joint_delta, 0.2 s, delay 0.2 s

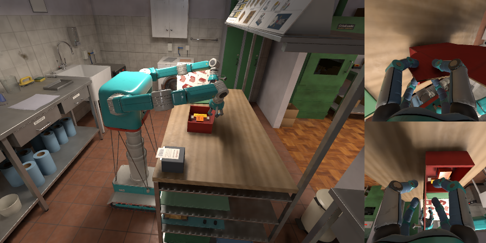R joints 106 49 -91 58 140 -76 -108, 598 -158 194, 2 54 -84, -69 62 38, 43, tips 0 -28 124, 29 0 123, 0 29 124, -29 0 123. L joints 91 44 -56 54 -68 91 -12, 599 163 191, -1 -53 -85, 70 -61 37, 39, tips 0 27 122, 26 0 122, 0 -26 122, -26 0 122. Torso joints 374. Base. Camera 479 -1111 688, -7 85 -52, 100 10 3

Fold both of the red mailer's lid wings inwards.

R500500500500500500500487t500507500i495500500m500494500r505500500 L500500500500500500500492t500496501i496500501m500504501r504500501 B500500500
